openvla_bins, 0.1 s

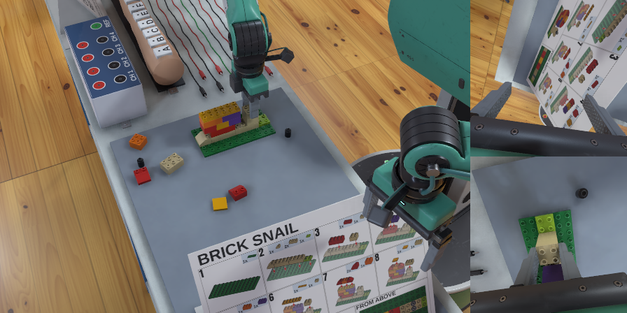R 38 -119 1355, 4 66 75, 40 68 -61, 31. L 249 120 845, 3 66 75, -58 -60 55, 110. Base. Camera 1020, -3 -66 -75

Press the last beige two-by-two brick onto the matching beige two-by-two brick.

128 128 128 128 128 128 113 128 128 128 128 128 128 255 128 128 128
